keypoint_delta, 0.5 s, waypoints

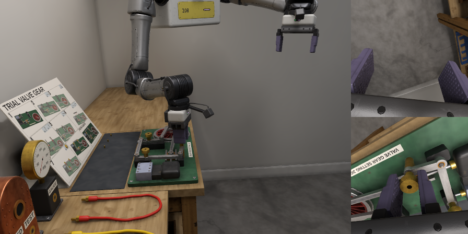R -3 366 898, 0 100 0, -27 0 -96, 25. L 390 106 982, -11 99 -11, -84 -3 54, 94. Base. Camera 450, -2 31 95, 100 6 0

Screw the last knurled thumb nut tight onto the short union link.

R499500500504500514494500485 L499500500 B500500500
